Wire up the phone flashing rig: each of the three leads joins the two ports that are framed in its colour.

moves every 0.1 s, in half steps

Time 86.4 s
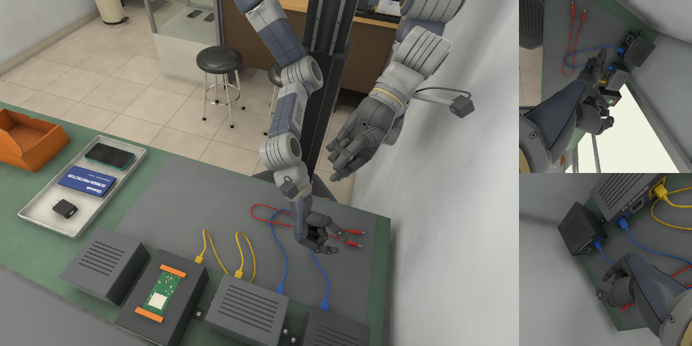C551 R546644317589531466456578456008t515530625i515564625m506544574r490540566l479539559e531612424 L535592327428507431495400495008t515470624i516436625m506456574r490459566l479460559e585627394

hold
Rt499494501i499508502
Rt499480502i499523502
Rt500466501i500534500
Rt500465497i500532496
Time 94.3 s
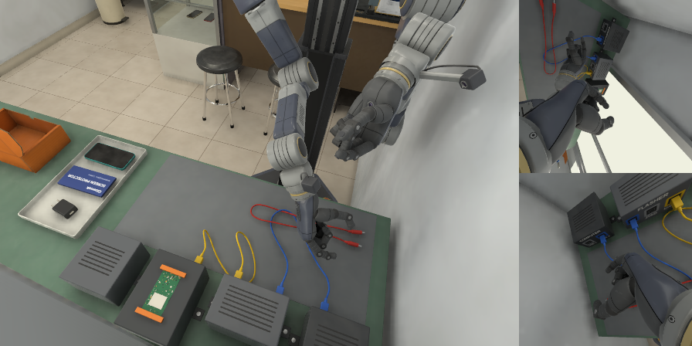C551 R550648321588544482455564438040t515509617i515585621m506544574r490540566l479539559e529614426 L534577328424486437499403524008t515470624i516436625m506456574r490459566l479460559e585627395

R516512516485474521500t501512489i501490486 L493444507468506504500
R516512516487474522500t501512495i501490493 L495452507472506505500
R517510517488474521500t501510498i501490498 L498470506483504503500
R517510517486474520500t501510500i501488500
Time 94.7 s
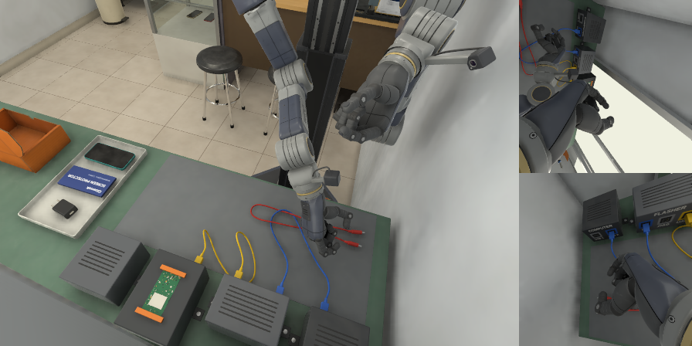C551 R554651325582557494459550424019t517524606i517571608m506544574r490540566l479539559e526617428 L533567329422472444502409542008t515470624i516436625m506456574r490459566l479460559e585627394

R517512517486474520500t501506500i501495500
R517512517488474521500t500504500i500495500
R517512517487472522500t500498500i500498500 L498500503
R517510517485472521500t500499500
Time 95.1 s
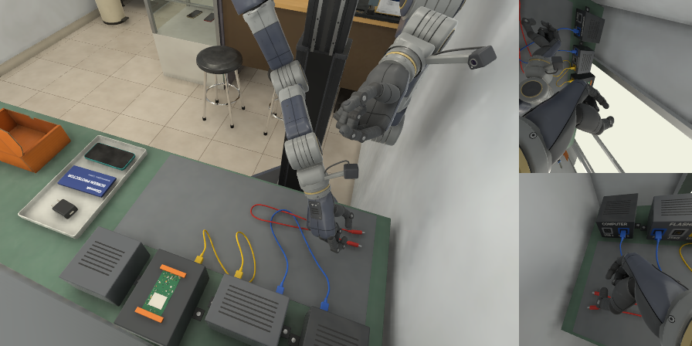C551 R557654329572570503469535412009t517530607i518564608m506544574r490540566l479539559e523619429 L533566329422472444503409542008t515470624i516436625m506456574r490459566l479460559e585627395

R517510517486474520500t500501500i500499500
R517512517486474520500t500502499i501496499
R517512517488474521500t500502500i500499500
R517510517488474521500
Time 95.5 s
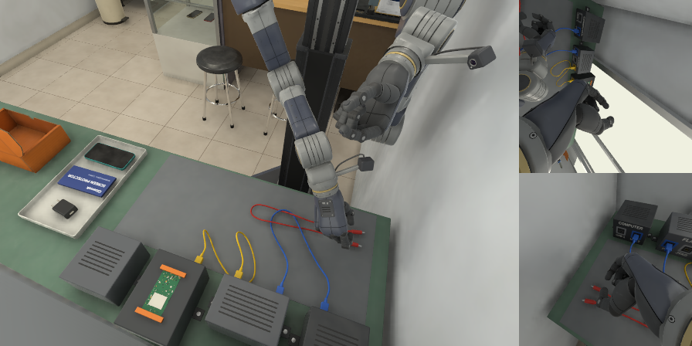C551 R561658332559581509484522404007t517530606i518562607m506544574r490540566l479539559e521620430 L533566329422472444503409542008t515470624i516436625m506456574r490459566l479460559e585627395

R517510517485474521500
R517510517485474521500i500501500
R517512517488474521500
R517512517486474520500
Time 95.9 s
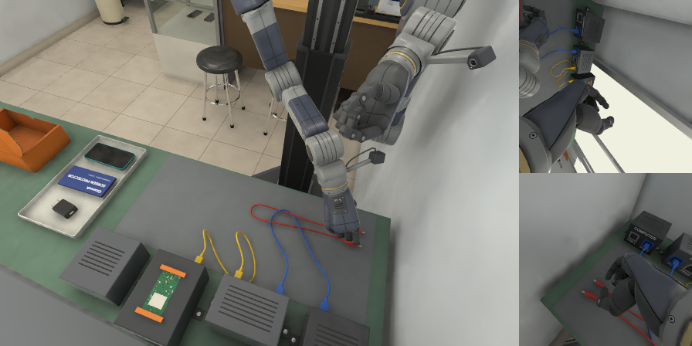C551 R564661336542590510501511401007t517531607i518563608m506544574r490540566l479539559e520621432 L533566329422472444503409542008t515470624i516436625m506456574r490459566l479460559e585627395

R517514517486474520500
R517516517488474521500e501500506
R518522515488476521500
R517530514487478518500
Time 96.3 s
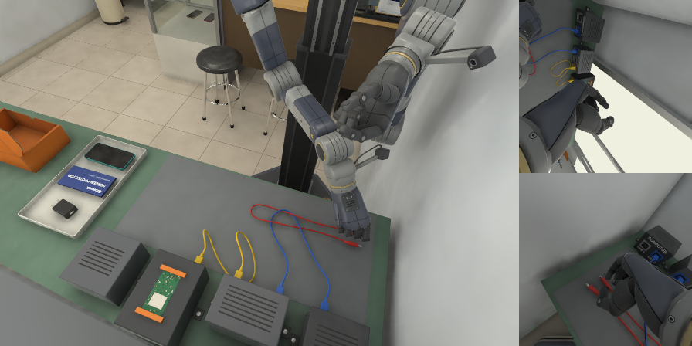C551 R568665339526596507520502402007t517531607i518563608m506544574r490540566l479539559e519621433 L533566329422472444503409542008t515470624i516436625m506456574r490459566l479460559e585627395

R509536511492486511500
R503534507497494505500
R499520502
R499506502
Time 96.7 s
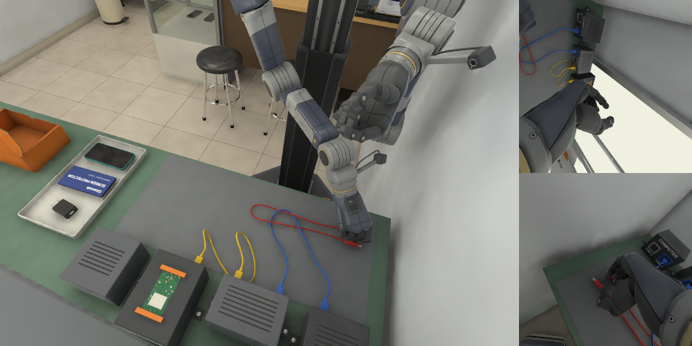C551 R569672340520598505526500404007t517531607i518563608m506544574r490540566l479539559e518622433 L533566329422472444503409542008t515470624i516436625m506456574r490459566l479460559e585627395

hold
hold
R502506501501502498500
R503514502
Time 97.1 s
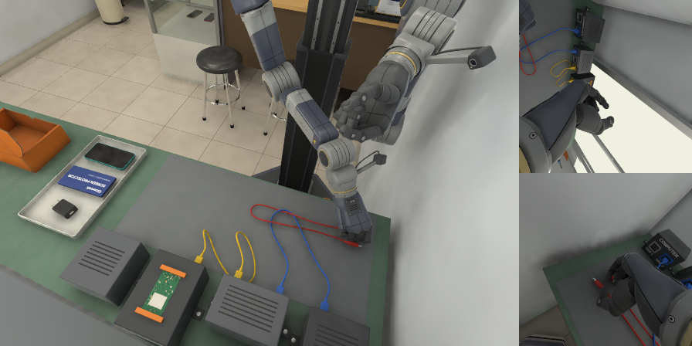C551 R569673340520598506526500403007t517531607i518563608m506544574r490540566l479539559e518622433 L533566330422472444503409542008t515470624i516436625m506456574r490459566l479460559e585627395

R502518501498502499500
R499518502
R499516502
R499510502
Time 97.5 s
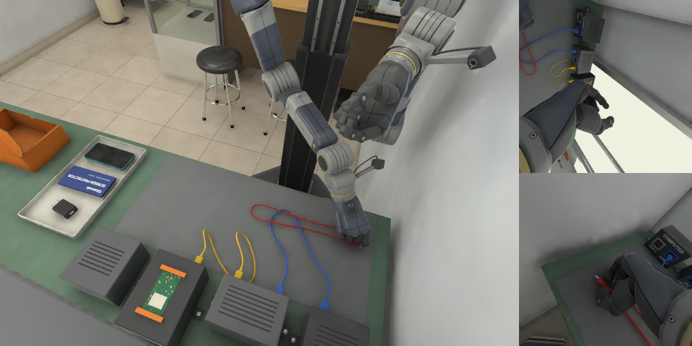C551 R570677340521598505525500403007t517531607i518563608m506544574r490540566l479539559e518622433 L533566329422472444503409542008t515470624i516436625m506456574r490459566l479460559e585627395

R499506502
hold
hold
hold
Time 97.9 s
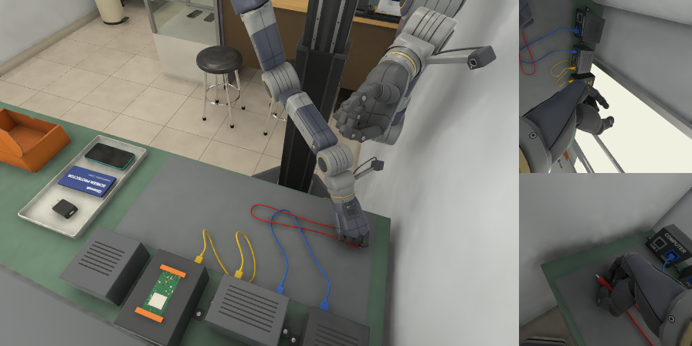C551 R570678340521598505525500403007t518531607i518563608m506544574r490540566l479539559e518622433 L533566329422472444503409542008t515470624i516436625m506456574r490459566l479460559e585627395

hold
Rt500504499i500496500
Rt500505500i500495500
hold
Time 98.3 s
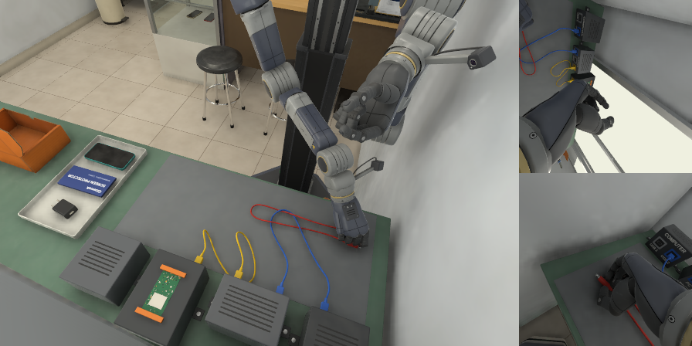C551 R569678340521598505525500403003t518534606i518560608m506544574r490540566l479539559e518622433 L533566329422472444503409542008t515470624i516436625m506456574r490459566l479460559e585627395

Ri501495500
Rt500501498i501496498
R500500503t502512492i503487492m500500497r500500498l500501498
Rt503521485i504480485r500500497l501500497
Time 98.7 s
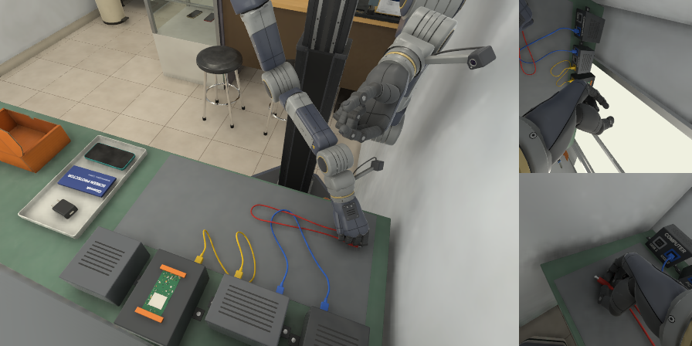C551 R569678340521598505525500403000t517536605i520556607m506544573r490540566l479539559e518622433 L533566329422472444503409542008t515470624i516436625m506456574r490459566l479460559e585627395

Rt503523485i503480485m500500497l501501497
R499500502t504522486i502480486m500500497r500500497l501501498
Rt504518490i503482489m500500497r500500497l501500498
R500502503t503513493i502486492m500500497l500500498
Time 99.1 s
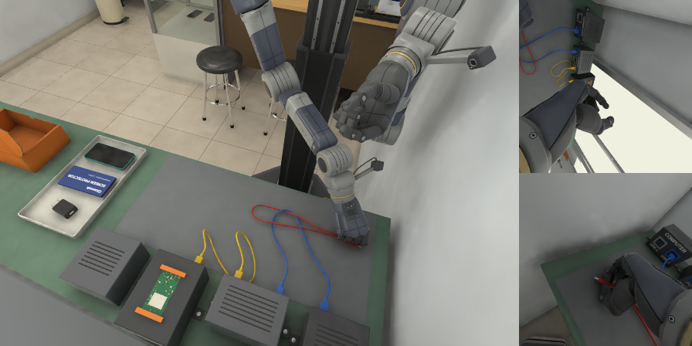C551 R570678340521598505525500403000t517538605i519556607m506544569r490540562l479540555e518622433 L533566329422472444503409542008t515470624i516436625m506456574r490459566l479460559e585627395

Rt503509495i502489494m500500497r500500497l500500498
Rt502511494i502488493m500500497l500500498
Rt503514492i503486491m500500497r500501497l500501498
R498502503t503516491i503484489m500500497l500501498
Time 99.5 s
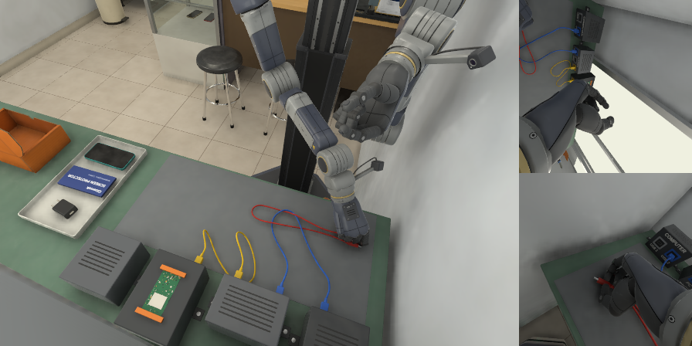C551 R570678340521598505525499403000t517537605i520556608m506544565r491540559l479540553e518622433 L533566329422472444503409542008t515470624i516436625m506456574r490459566l479460559e585627395

Rt503519489i503481487
Rt504521486i505480485m500501498r499501499l500501499
Rt504523485i505478483
Rr499501499
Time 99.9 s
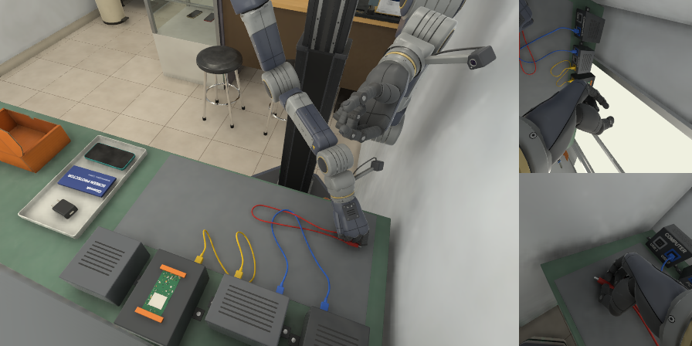C551 R570678340521598505525499403000t517537605i519556607m506545563r490541557l478542551e518622433 L533566329422472444503409542008t515470624i516436625m506456574r490459566l479460559e585627395

R499496502r500501499
R496480502500502500500
R489464502500504500500t504521486i505479484r500501499
R461462504500514500500t504517489i504482487m500500499l500501499
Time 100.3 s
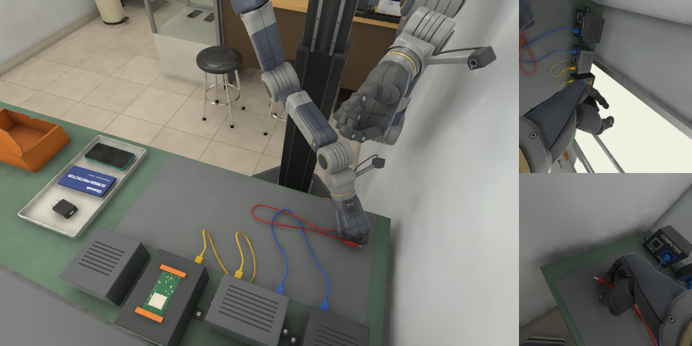C551 R568674340521598505523500403000t517538605i519556608m506545562r490542556l478542551e517622433 L533567329422472444503409542008t515470624i516436625m506456574r490459566l479460559e585627395

R432468506500524500500t503513493i503486491m500501498r500501498l500501498
R414478508500528500500t503511494i503488492
R405486507500532500500t503513492i503486490m500500501r500501500l500499500
R403492505500534500500t503516490i504484488
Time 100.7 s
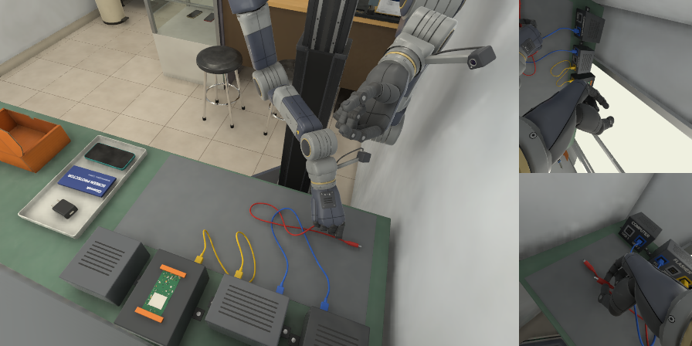C551 R551669340521598500503500400000t518537605i519556607m506546561r490543555l478542549e510626439 L533566330422472444503409542008t515470624i516436625m506456574r490459566l479460559e585627395

R405494507500532500500t503519488i504482486
R405494507502532501500t503518489i504482487
R405494507502534501500t502514492i503486490m500500499r500500499l500501500
R405496507500534500500t502509495i502489493
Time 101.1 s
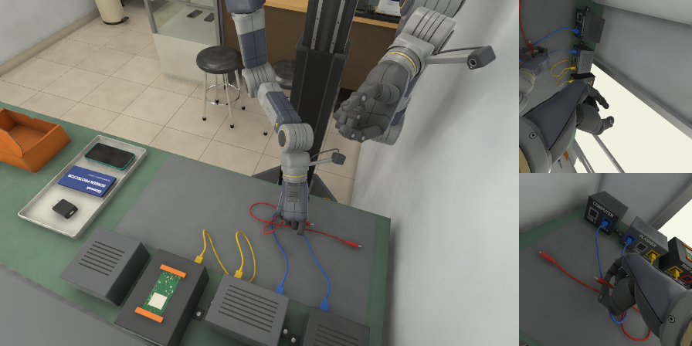C551 R530668341521598495477500403000t518537605i519556607m506545562r490544555l478542550e501628444 L533566329422472444503409542008t515470624i516436625m506456574r490459566l479460559e585627395

R407496508499534502500
R405496507500536500500r499500500l501500501
R405496507500536500500
R407496508502536501500
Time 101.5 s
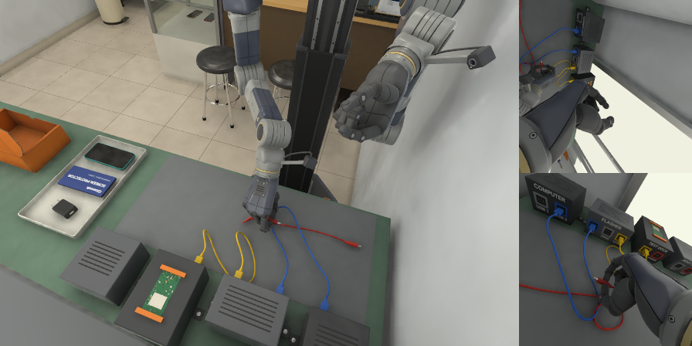C551 R509667342519598490452500412000t518537605i521556608m506545561r490543555l478542550e494629447 L533566330422472444503409542008t515470624i516436625m506456574r490459566l479460559e585627395

R409496507502536501500
R412498507499536502500e503500502
R415496506499536502500t502510495m500500501
R418496506500536500500t502512494i500488492r500500501
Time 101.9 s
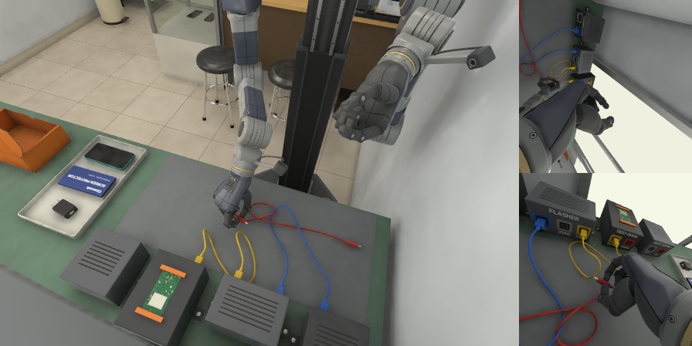C551 R489667343515598485430500429000t518537605i521556607m506545562r489543555l478542551e494629448 L533566330422472444503409542008t515470624i516436625m506456574r490459566l479460559e585627395

R415496506500536500500t502510495i500489493
R419498507500536500500
R422496506500536500500
R425496506500536503500i498489492
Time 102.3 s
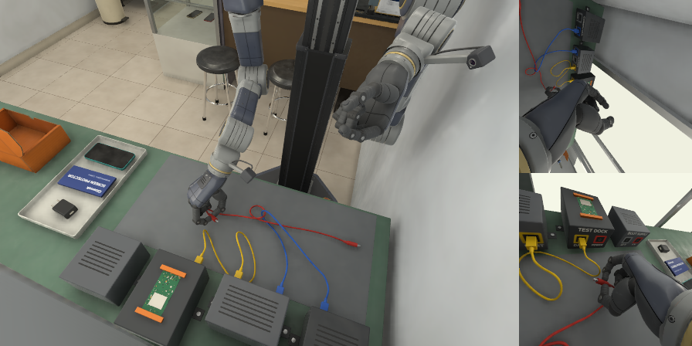C551 R470666344511598482413501451000t518536606i524555607m506545562r489543556l478542551e499629444 L533566330422472444503409542008t515470624i516436625m506456574r490459566l479460559e585627395

R425496506500536503500
R428496505500536500500
R428496505500536500500t502511495i502490494e536484445
R428496505499536502500e531482441
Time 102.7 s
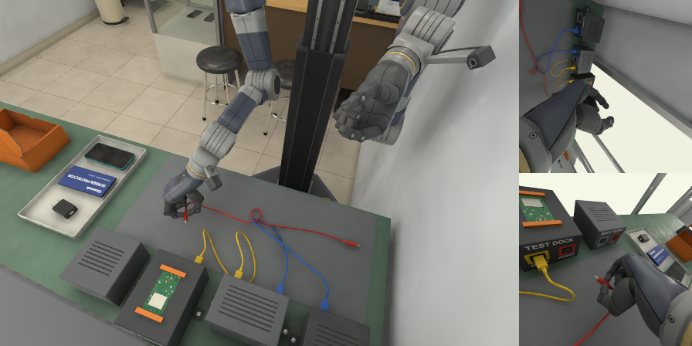C551 R454666345506598480403501477000t519536606i519556607m506545562r489543556l478542551e507626434 L533566330422472444503409542008t515470624i516436625m506456574r490459566l479460559e585627395

R429496504499536502500t502512494i502489493
R429498504500536500500r500500499
R427498503500536500500t502511495
R426498502500536503500i498489492
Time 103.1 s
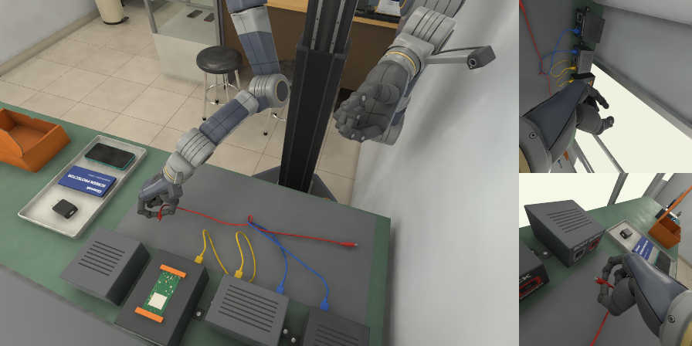C551 R437665345500598479400501504000t519536606i524555608m506545562r490543556l478542551e509621419 L533566330422472444503409542008t515470624i516436625m506456574r490459566l479460559e585627395

R426498502500536503500i497489492
R430502499500532500500
R437504495500528500500
R456510486499518502500
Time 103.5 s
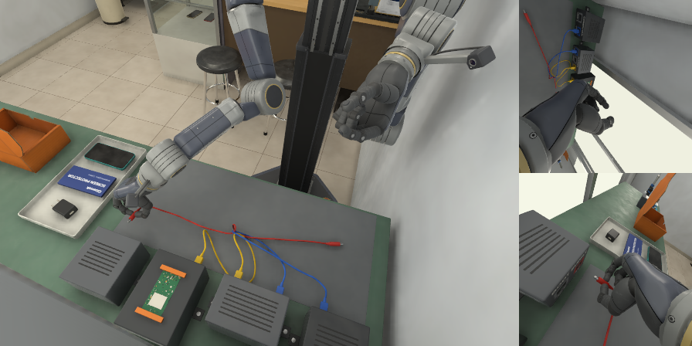C551 R422666344495598481404501529000t519536606i520556608m506545562r490543556l478542551e504615405 L533566329422472444503409542008t515470624i516436625m506456574r490459566l479460559e585627395

R475514483499510502500
R491510489
hold
hold
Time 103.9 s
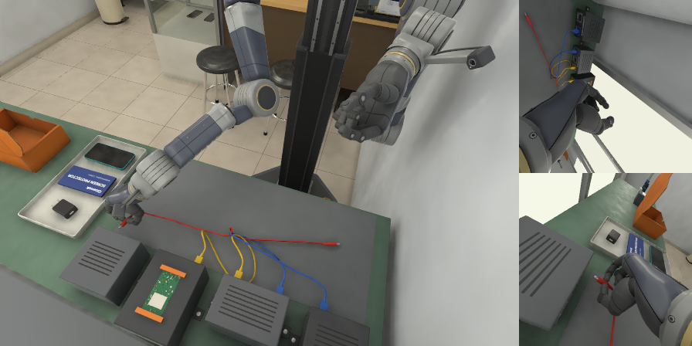C551 R418668341493598481406500533000t519536606i520556608m506545562r490543556l478542551e500613401 L533566329422472444503409542008t515470624i516436625m506456574r490459566l479460559e585627395

R500498503
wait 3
R502500501
hold
hold
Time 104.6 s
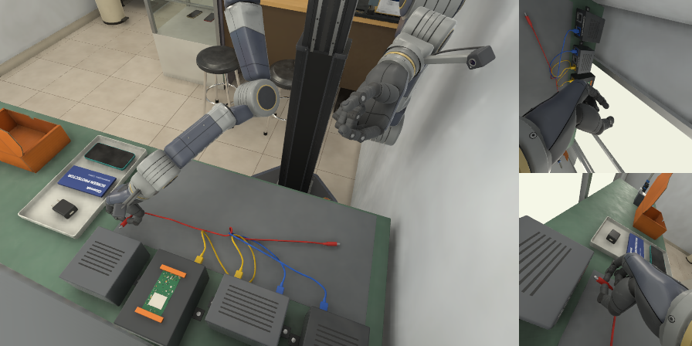C551 R418668341493598480406500533000t519536606i520556608m506545562r490543556l478542551e500613401 L533566330422472444503409542008t515470624i516436625m506456574r490459566l479460559e585627395

hold
R498506496500492500500
R495510489500486503500
R494508484500488503500
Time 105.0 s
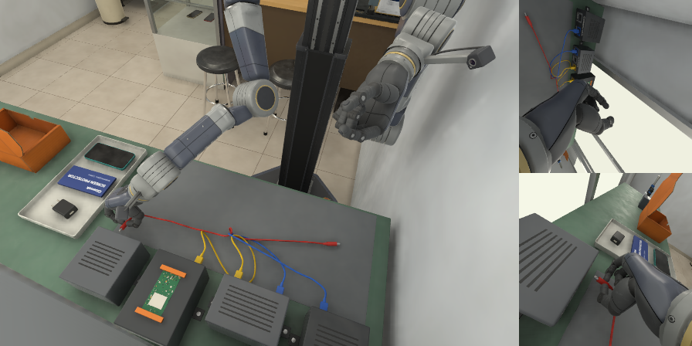C551 R418670339494598481404499527000t519536606i520556608m506545562r490543556l478542551e500614401 L533566330422472444503409542008t515470624i516436625m506456574r490459566l479460559e585627395

R494504484500492500500
R497500490
hold
hold
hold
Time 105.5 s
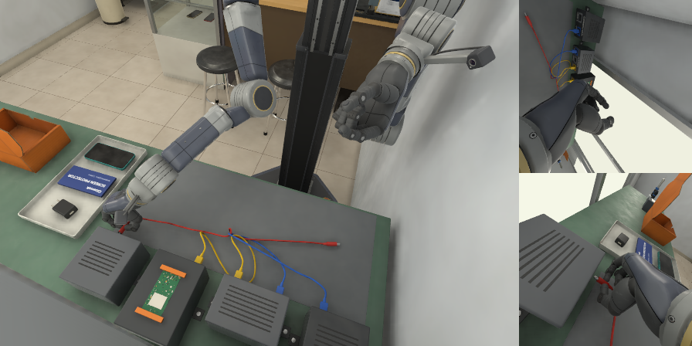C551 R417670337494598480403499525000t519536606i520556608m506545562r490543556l478542551e498613400 L533566329422472444503409542008t515470624i516436625m506456574r490459566l479460559e585627395

R500500500497500500500
R500500497496500502500
R498500496
R497498493
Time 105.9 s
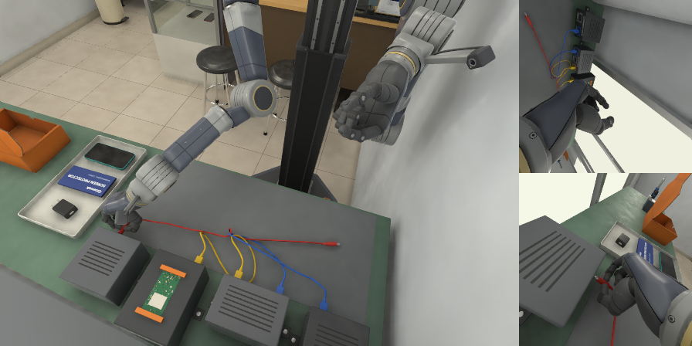C551 R417671336493597479403499525000t519536606i520556608m506545562r490543556l478542551e498613400 L533566330422472444503409542008t515470624i516436625m506456574r490459566l479460559e585627395

R497498493
R499498494498500499500
Rt503514492i502487491
R500494497t503516490i502485489
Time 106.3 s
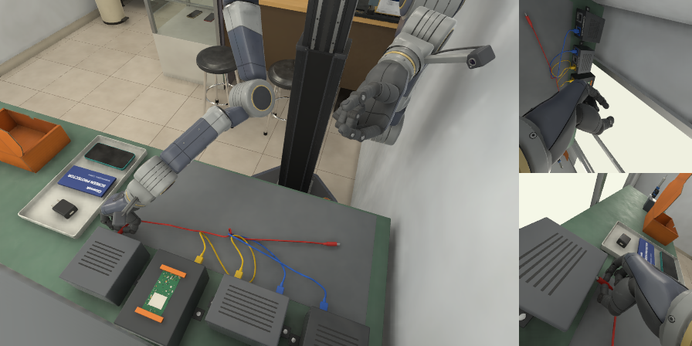C551 R416671335494597478403500525000t519536606i519556607m506545562r490543556l478542551e497612399 L533566330422472444503409542008t515470624i516436625m506456574r490459566l479460559e585627395

R500494497t504519489i504483488
R498494496t504521487i505482486
R497494493t504523485i505480484
R497494490t504524484i505479483
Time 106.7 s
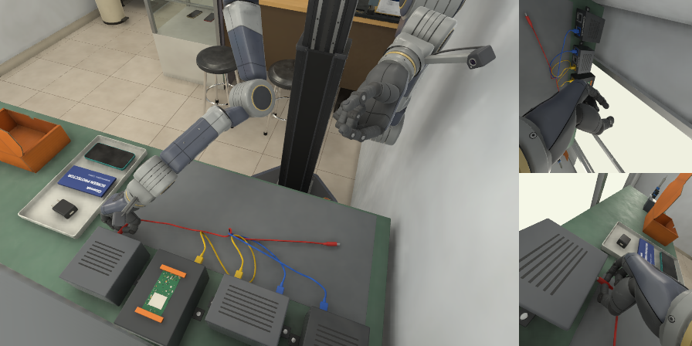C551 R416670335494597478403500525000t519537606i519556607m506545562r490543556l478542551e497612399 L533566330422472444503409542008t515470624i516436625m506456574r490459566l479460559e585627395

R497496490
R497496490
hold
hold
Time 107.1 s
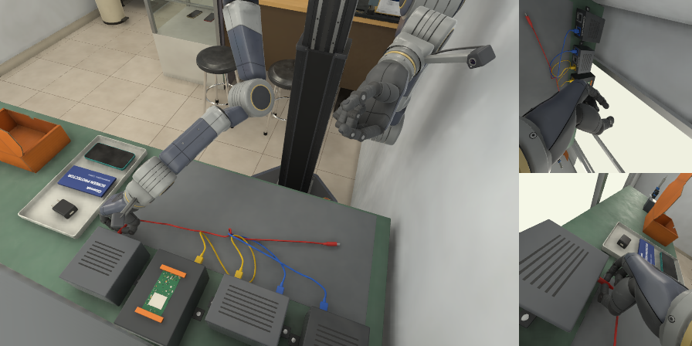C551 R416670335494597479403499525000t519537606i519556607m506545562r490543556l478542551e497612399 L533566330422472444503409542008t515470624i516436625m506456574r490459566l479460559e585627395

R499496492
hold
hold
R498494489
R497492483
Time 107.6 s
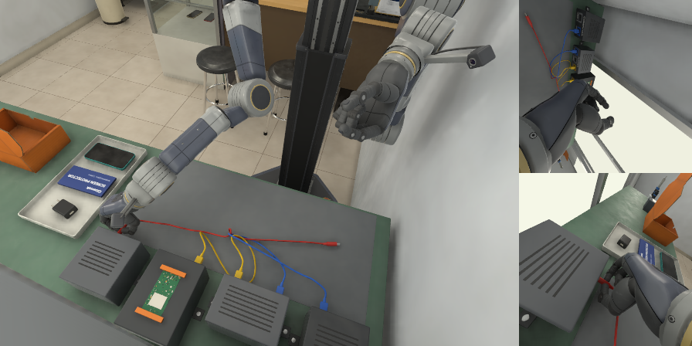C551 R416670334494598479403499525000t518537605i519556607m506545562r490543556l478542551e497612398 L533566330422472444503409542008t515470624i516436625m506456574r490459566l479460559e585627395

R497492480
R496492478
Rt503523483i505478482
hold
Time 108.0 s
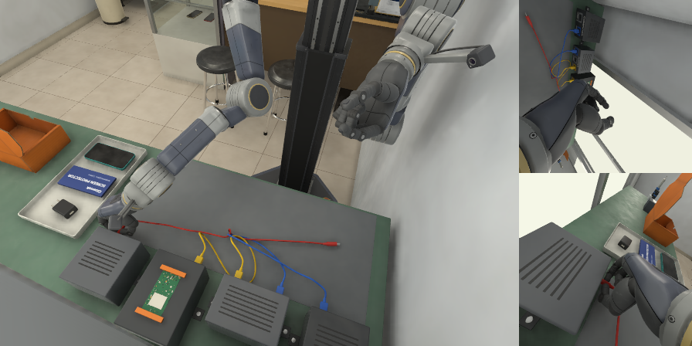C551 R416669333494598479403500526000t517537605i519556608m506545562r490543556l478542551e496611397 L533566330422472444503409542008t515470624i516436625m506456574r490459566l479460559e585627395

hold
hold
R499498494t503518488i504482487
R500498500499498502500t501506497i501493497e507498500
R500498503t500499500i500501500
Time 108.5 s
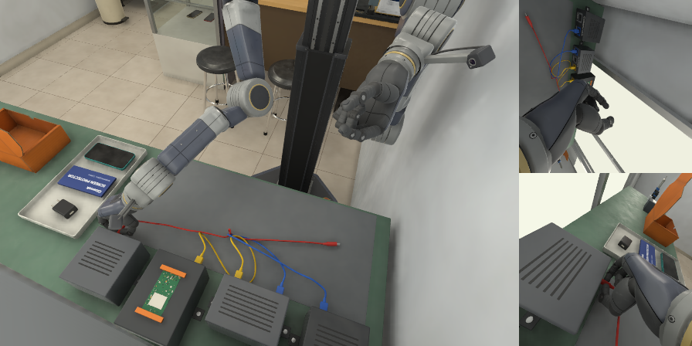C551 R416669333493597478403499525000t517537605i519556608m506545562r490543556l478542551e496611397 L533566330422472444503409542008t515470624i516436625m506456574r490459566l479460559e585627395

Rt500498500i500502500
Rt500497501i500503500
Rt500496500i499504499
Rt500494502i499506500m500499505r500498504l501498503
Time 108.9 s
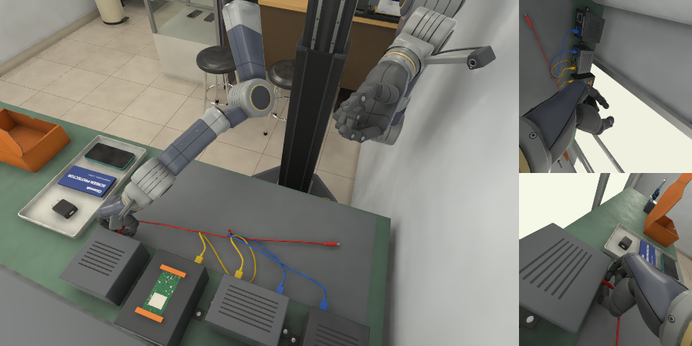C551 R416669333493597478403499525004t517534606i518560608m506545562r490543556l478542551e497611397 L533566329422472444502409542008t515470624i516436625m506456574r490459566l479460559e585627395

R500500503t500497500i499504500m500499506l501497504
R502496504t501500500i500500501m500500506r500498507l500499504
R505474511i500498500m500500506r500499504l500499502
R512454518500498500500m500499505r500500504l500500502
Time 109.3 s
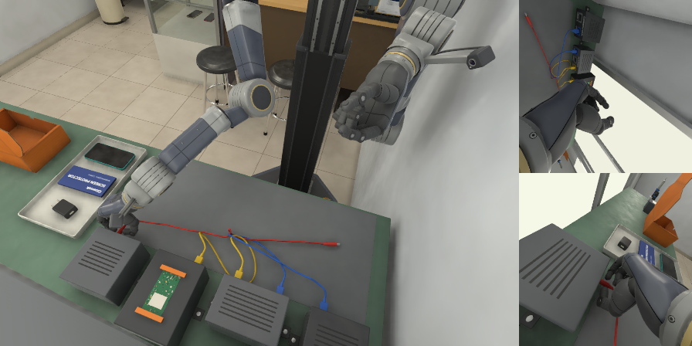C551 R416667334493597478403499525007t517531606i518562608m506545570r490541562l478540555e498611398 L533566329422472444503409542008t515470624i516436625m506456574r490459566l479460559e585627395

R537452521498488499500m500499504r500500502
R563464518498478499500r500500502l501500502
R582480509498470499500r500500502
R588492503498466496500m500500501l501500502
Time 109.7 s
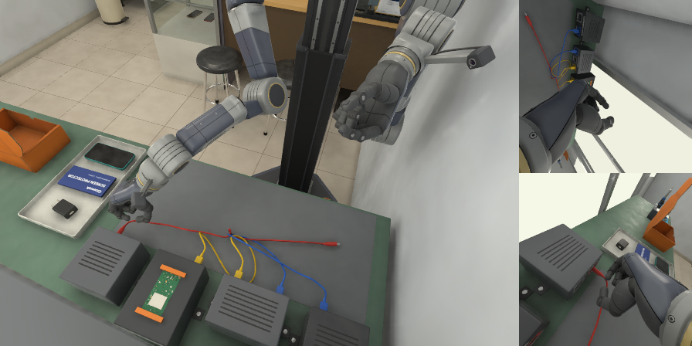C551 R429660337497597476401500510006t518532606i518562608m506543573r490541565l478540557e507616408 L533566330422472444503409542008t515470624i516436625m506456574r490459566l479460559e585627395

R589498499498466496500r500499501l500500502e530522558
R587502498497466498500e521520557
R586504496497464498500
R586504496498464496500
